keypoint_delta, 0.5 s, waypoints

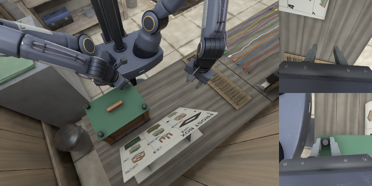R -115 578 367, 35 90 27, 61 0 -79, 23. L 214 576 346, -1 100 0, -69 0 73, 44. Base. Camera 777, -8 88 46, 100 9 0

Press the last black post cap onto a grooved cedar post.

R500499500487501517513501484 L500500501 B500500500
